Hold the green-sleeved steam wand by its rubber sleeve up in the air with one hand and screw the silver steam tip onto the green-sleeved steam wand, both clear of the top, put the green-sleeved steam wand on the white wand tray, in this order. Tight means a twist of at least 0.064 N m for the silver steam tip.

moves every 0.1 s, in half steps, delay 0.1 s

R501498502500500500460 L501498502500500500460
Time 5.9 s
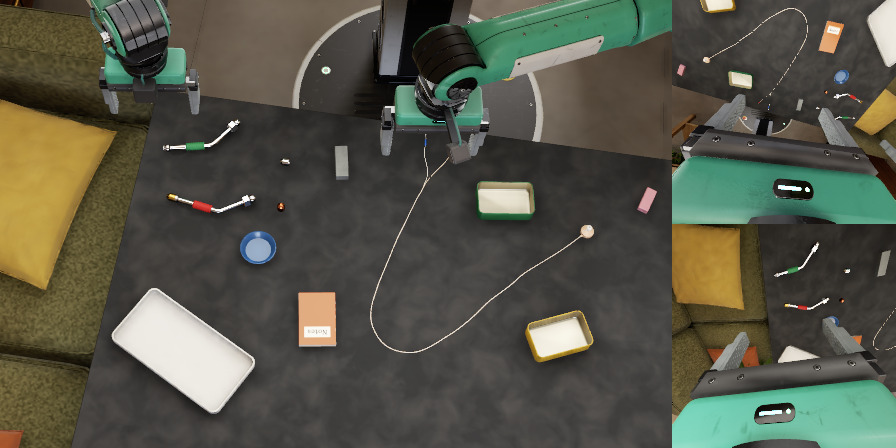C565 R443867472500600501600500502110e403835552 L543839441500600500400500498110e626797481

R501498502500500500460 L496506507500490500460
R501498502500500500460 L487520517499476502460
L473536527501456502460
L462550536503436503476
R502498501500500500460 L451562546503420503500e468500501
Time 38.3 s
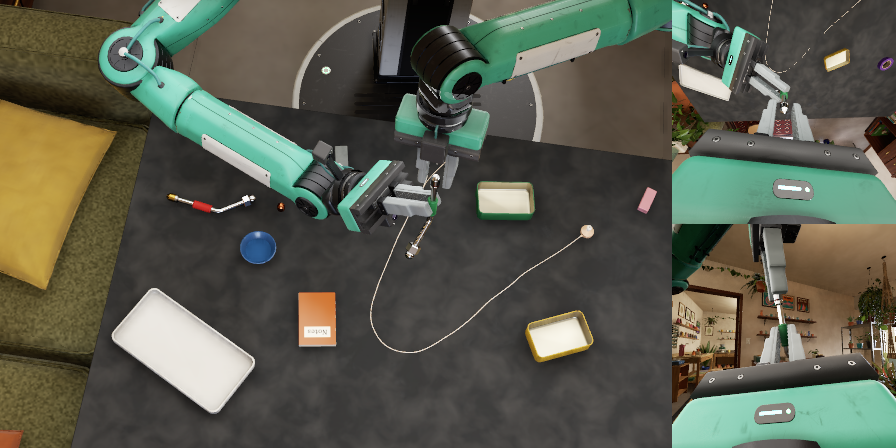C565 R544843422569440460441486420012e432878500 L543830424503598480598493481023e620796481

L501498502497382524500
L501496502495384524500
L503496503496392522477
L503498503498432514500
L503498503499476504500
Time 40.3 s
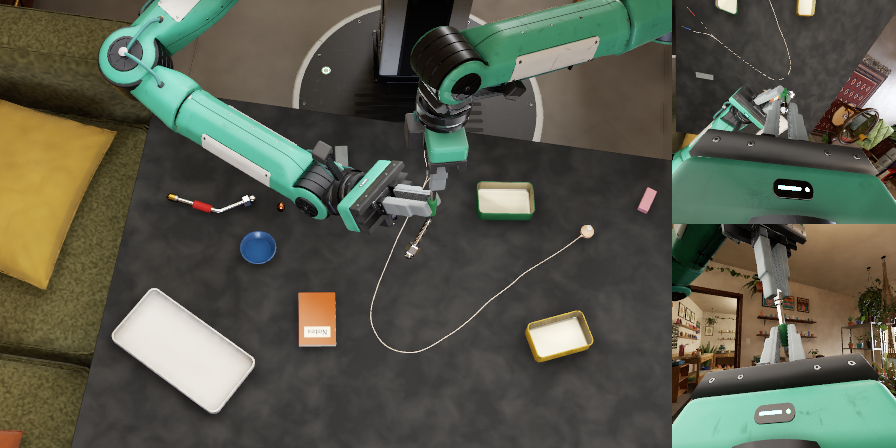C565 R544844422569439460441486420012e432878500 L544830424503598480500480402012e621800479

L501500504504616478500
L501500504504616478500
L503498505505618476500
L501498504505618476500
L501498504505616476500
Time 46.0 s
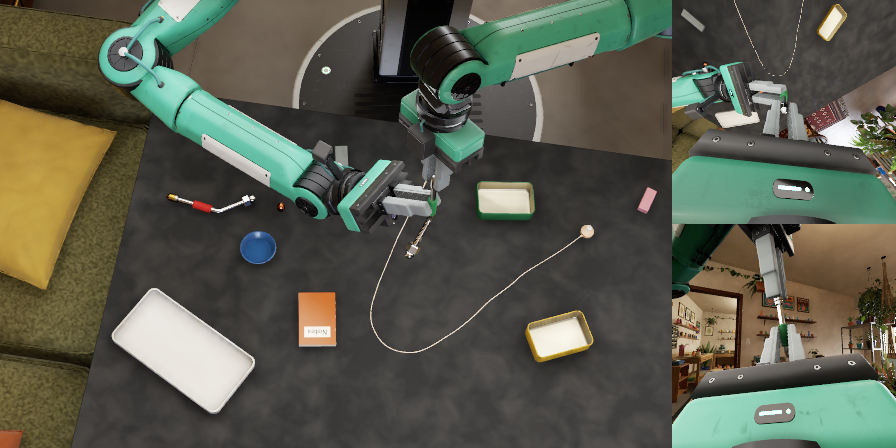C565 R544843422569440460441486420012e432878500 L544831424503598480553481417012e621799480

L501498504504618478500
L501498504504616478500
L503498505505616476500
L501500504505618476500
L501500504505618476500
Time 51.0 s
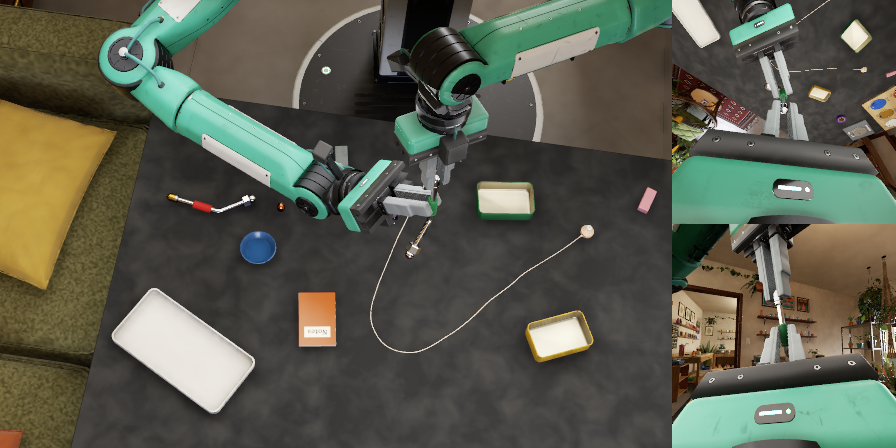C565 R544843422569440460441486420012e432878500 L543831424503598480595503530012e620796482

L503498503504616478500
L503498503505618476500
L501498502505618476500
L501498504504618478500
L501498504504616478500
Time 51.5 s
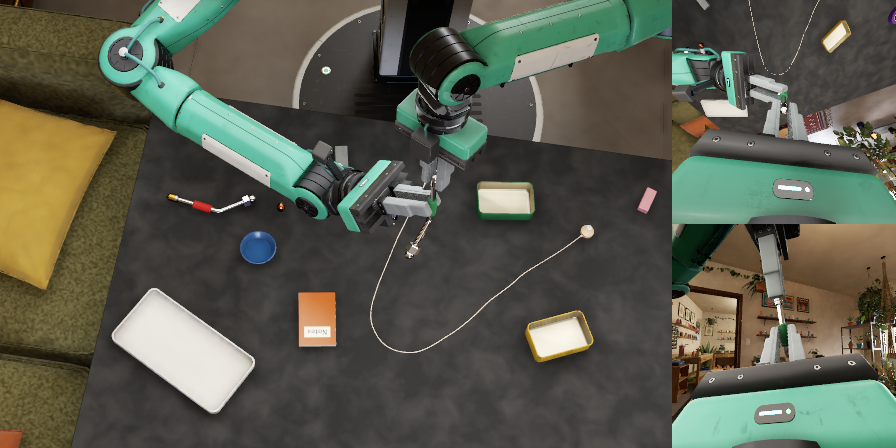C565 R544843422569439460441486420012e432878500 L544831424503598480570483430012e620799480

L503498503504616478500
L501498502504616478500
L501498504505618476500
L501498504505618476500
L501498504505616476500
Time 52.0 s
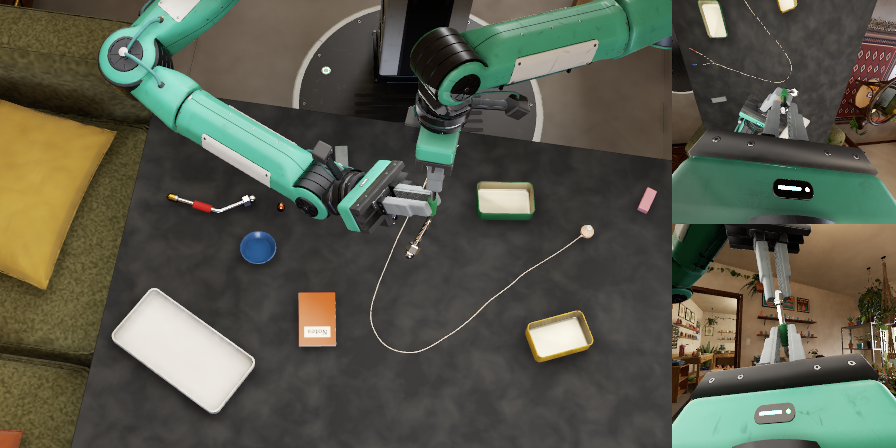C565 R544843422569439460441486420012e432878500 L544831424504598480467482407012e620802478

L503498505504616478500
L503498505505618476500
L501498504505618476500
L501498504505618476500
L503500505505616476500
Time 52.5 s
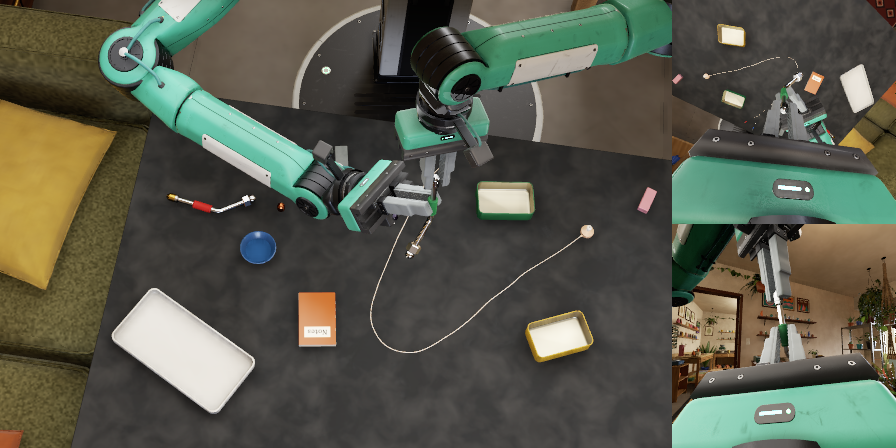C565 R544843422569439460441485421013e432878500 L543831424503598480401500486012e620804477

L503498503503618476500
L503498503503618476500
L501498502501592482500
L501498502500544492500
L501498502501512498500
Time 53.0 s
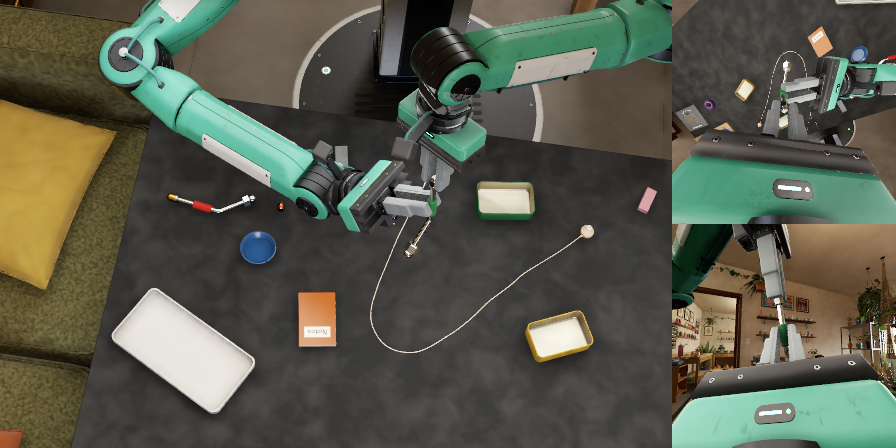C565 R544843422569439460441486421012e432878500 L543831424503598480432517572012e620806476

hold
L503498503500502500500
hold
hold
hold
L501498502500500500528
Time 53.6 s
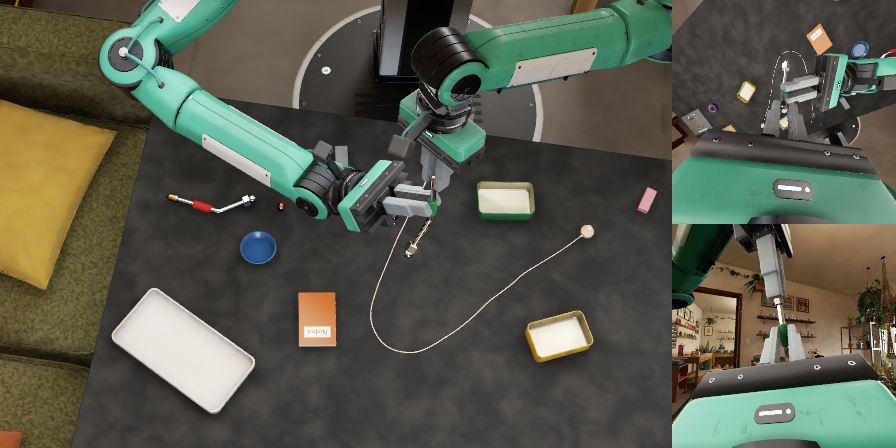C565 R544843422569440460441486421012e432878500 L544831424503598480434517573012e620806476

hold
hold
hold
L503496503
L504480507
L505462510499496502500
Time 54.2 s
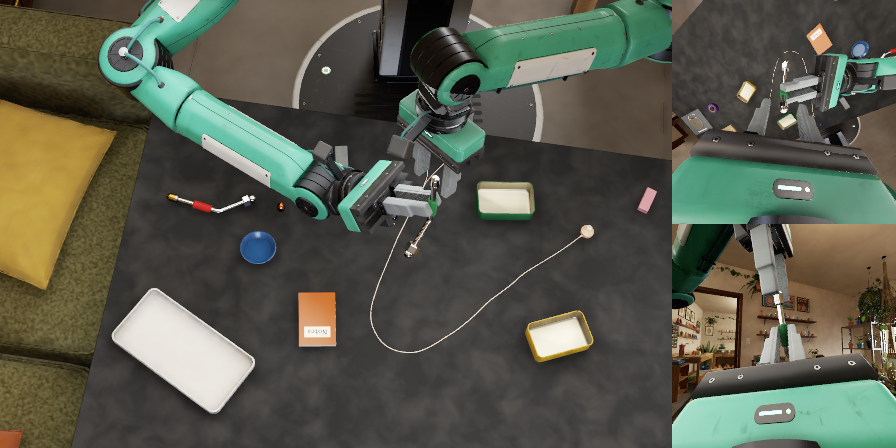C565 R544843422569440460441486420012e432878500 L543831424503598480434517573040e620806476

L514442515499486504500
R502500501499500502500 L526428518499476504500e504458522
R500510485504506507500 L545432516498470506500e523448528
R495522469509510513500 L559444514498470506500e539456524
R488540448515516519500 L558464509500476506500e540476512
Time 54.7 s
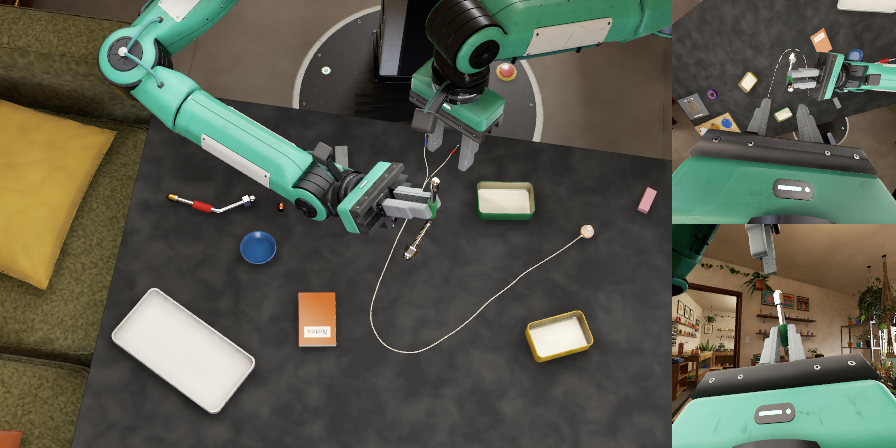C565 R544845420570442458440485421012e432878500 L548816427503598479423515562040e623797481

R481554432520522525500 L546480506501482504500
R469568422524526530500 L527492502
R461572423528526532500
R458564437525522527500
R464552454521516521500e503514505
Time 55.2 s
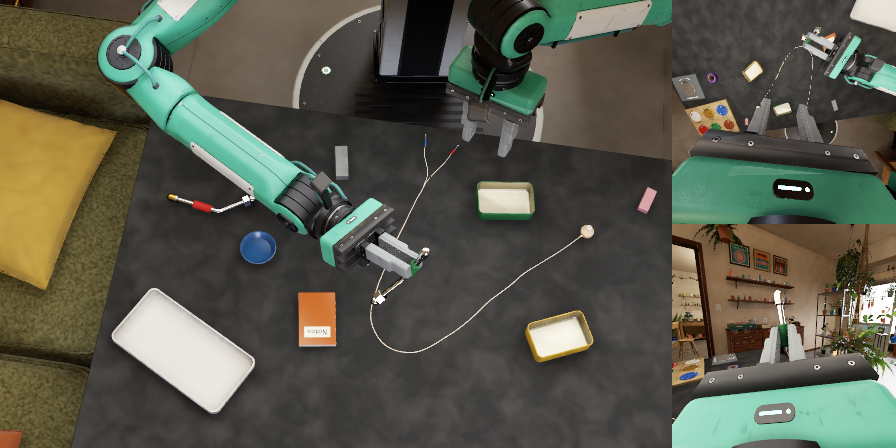C565 R537860402570468436430484431012e431879501 L558811428503598480415513551040e630793483

R469546459519514520500
R461552457523514522500
R442566451527518527500
R425574452533518529500
R415576457535518529500
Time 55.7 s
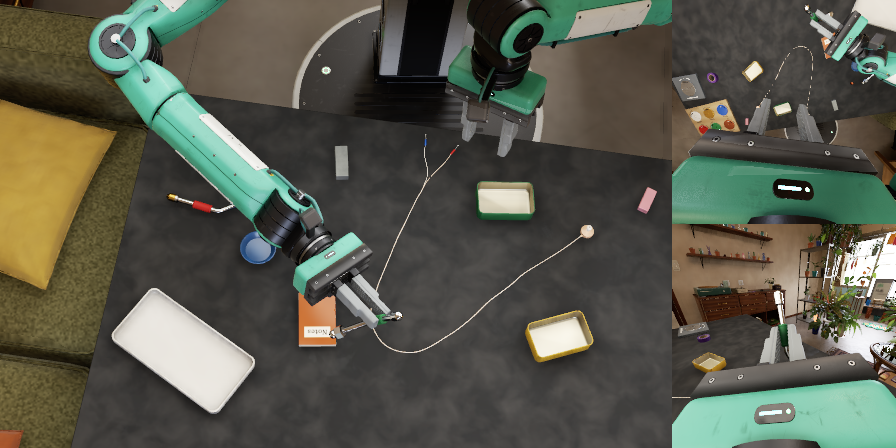C565 R526876389564497423424482438012e428866499 L558811428503598480415513551040e630793483

R410574464536518528500
R406572473537516528500 L503498503
R404568485540514527500
R401564495539512522500
R398560505540510520500
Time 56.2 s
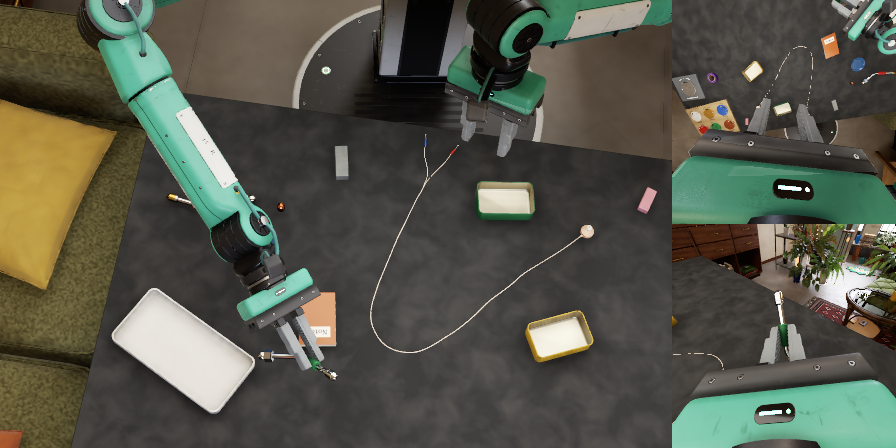C565 R502897380548538421420482443012e431835495 L558811428503598480415513551040e630793483

R398558513542506521500
R397548523542504519500
R397544536543504517500e509482498
R406536542542502513500e490512505
R415530547541500510500e478530512
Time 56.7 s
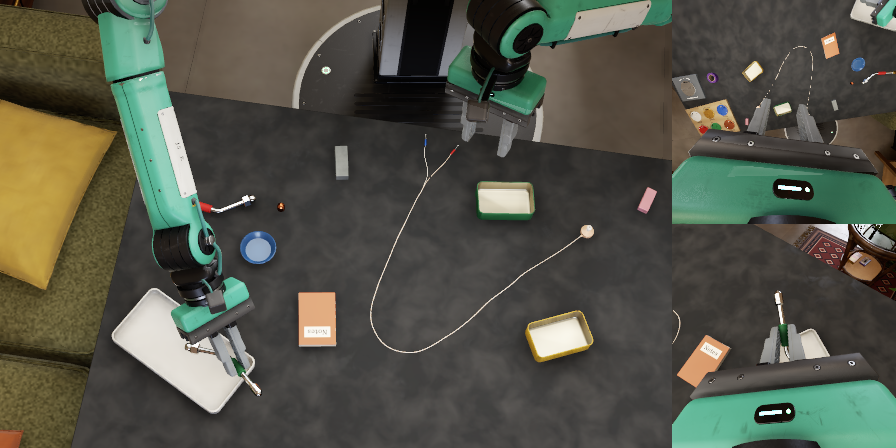C565 R474911384535572439420489442012e435822495 L558811428503598480415513551040e630793483

R432520544533498508500e478532510
R449512537524496505500e483528509
R472506525514498502500e491520503
R490500512506500502500e497516497
Re502508494
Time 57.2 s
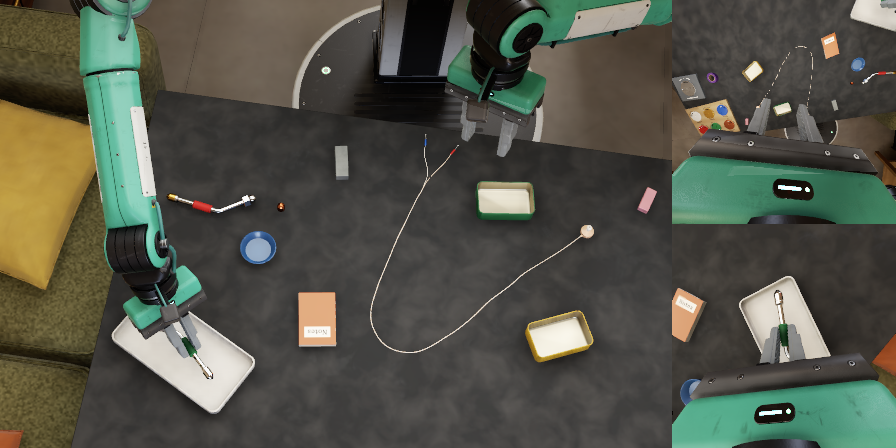C565 R456917393531587461421500439012e430827499 L558811428503598480415513551040e630793483

hold
hold
R501502502
R501510502
R499518504e495532494
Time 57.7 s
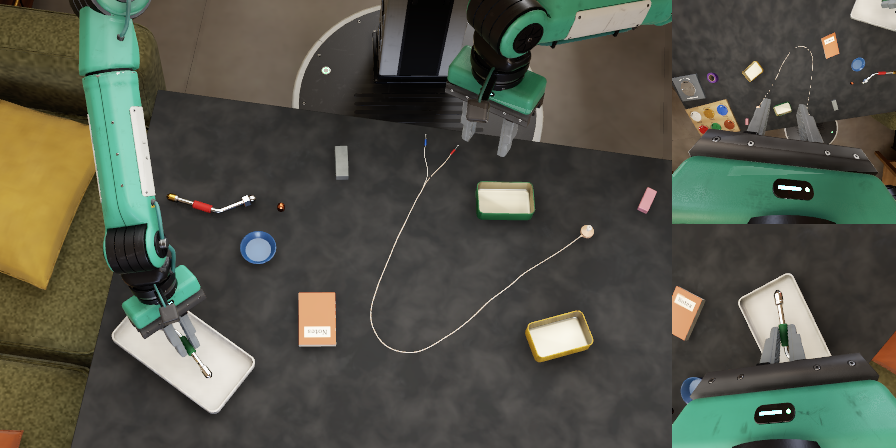C565 R456917393530587461421500439012e429827499 L558811428503598480415513551040e631793483

R501522504e492538498
R499522504e495536496
R501520502e500528492
R501516502e500526494
R502510501e499524498
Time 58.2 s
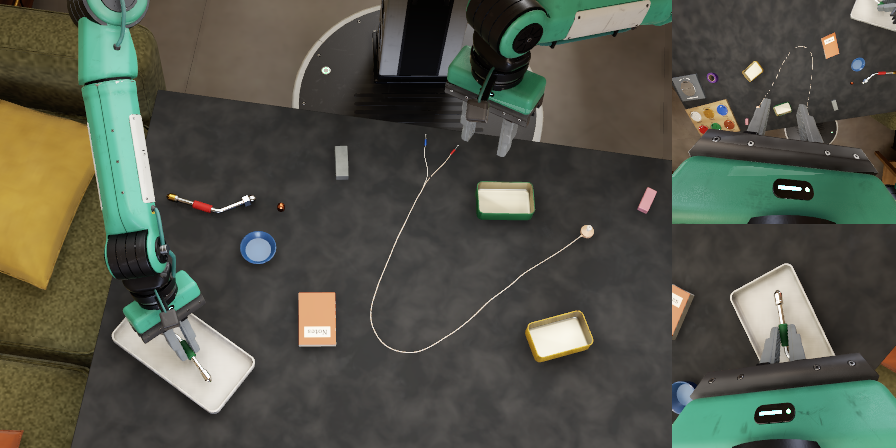C565 R456923394530587461421500439012e428834499 L558811428503598480415513551040e630793483

R501506502e499522498
R503504503e501516496
Re502514494
R501498502500500500513
hold
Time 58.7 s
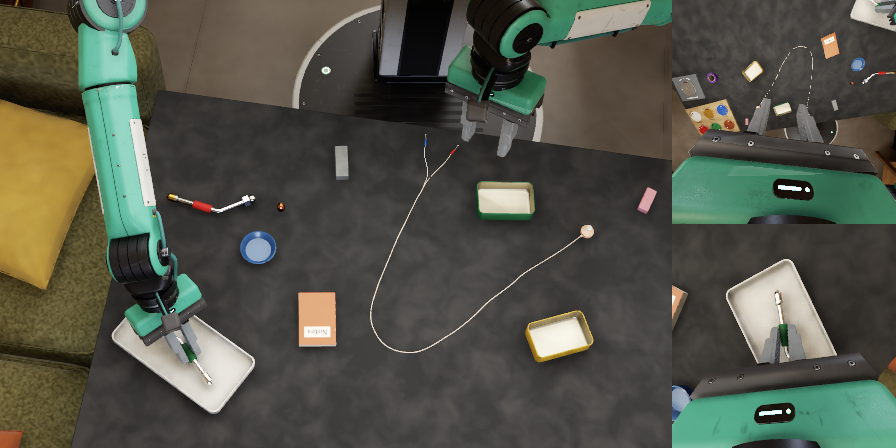C565 R456926393530587461421500439012e427838499 L558811428503598480415513551040e630793483

hold
hold
Re501512496
R503488503
R503472505e495506503
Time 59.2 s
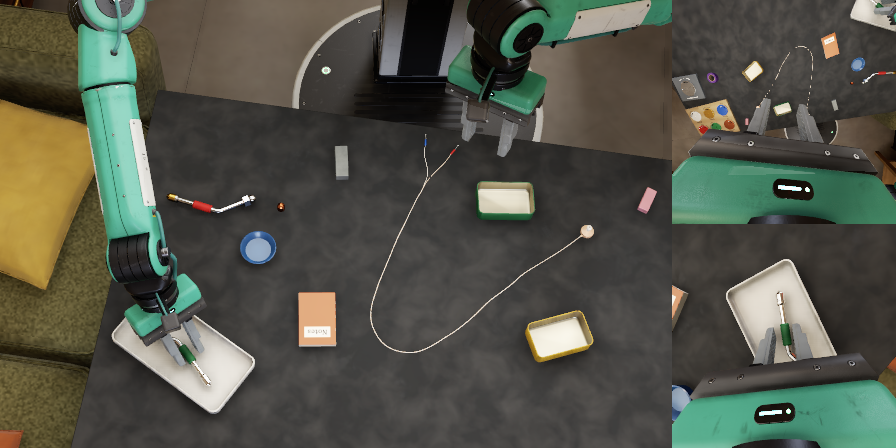C565 R456926394530587461421500439025e426839499 L558811428503598480415513551040e630793483

R504448507e491494510
R503432511500500500535e489482515
R507418519
R510412530
R514416538
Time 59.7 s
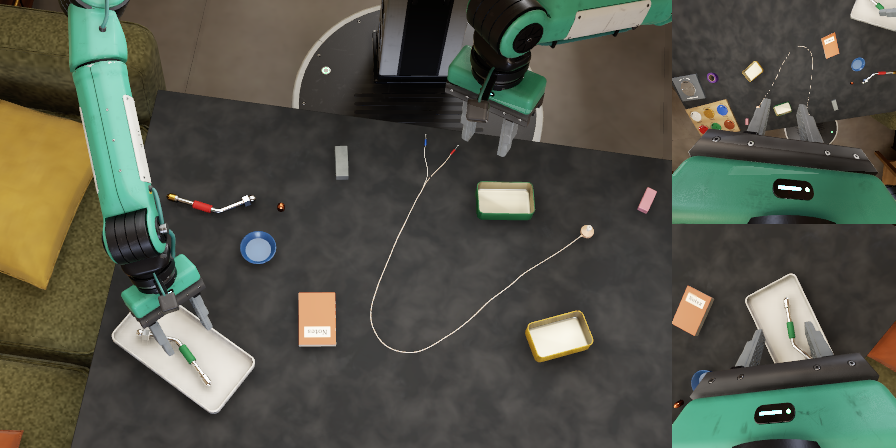C565 R457910396530587461421500439060e423834505 L558811428503598480415513551040e631793483

R513424540e479486535
R512440537e481498530
R510456530e487496523
R509474519e497490510
R505488510e500498500
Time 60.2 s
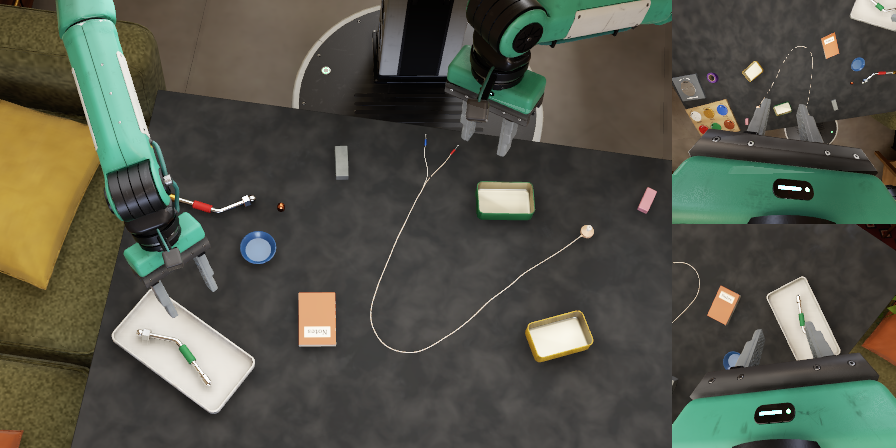C565 R459894405530587461421500439060e417829515 L558811428503598480415513551040e630793483

Re501504496
hold
hold
hold
hold
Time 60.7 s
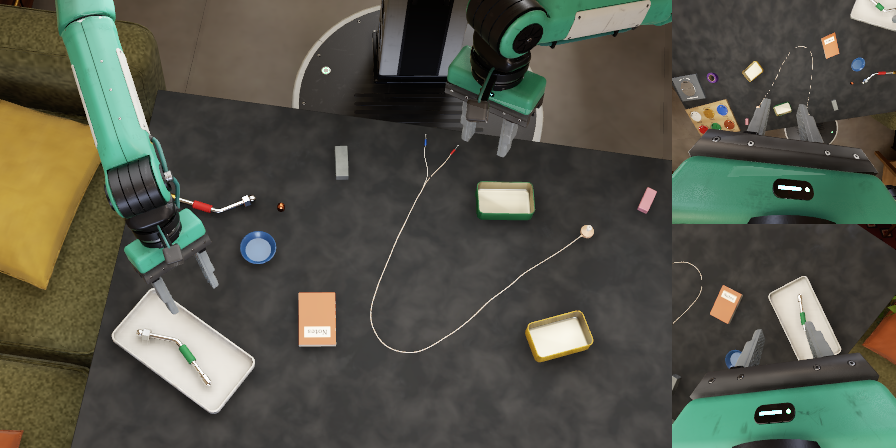C565 R459893406530587461421500439060e416829516 L558811428503598480415513551040e630793483

hold
hold
hold
hold
hold
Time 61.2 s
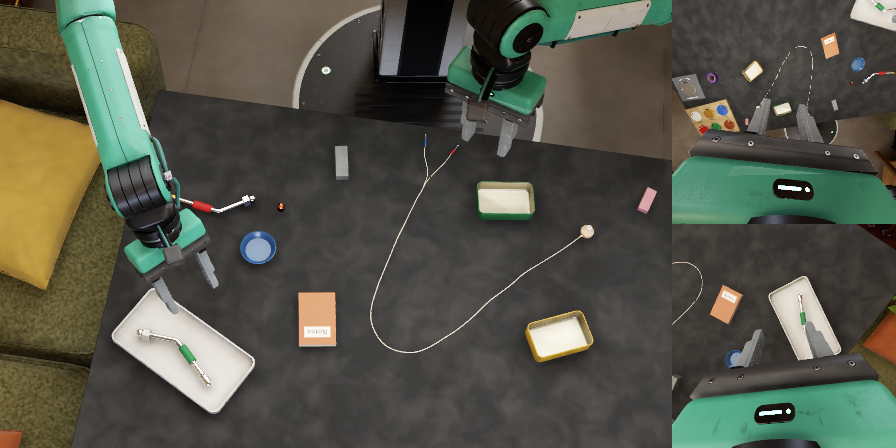C565 R459893406530587461421500439060e416829515 L558811428503598480415513551040e630793483

done
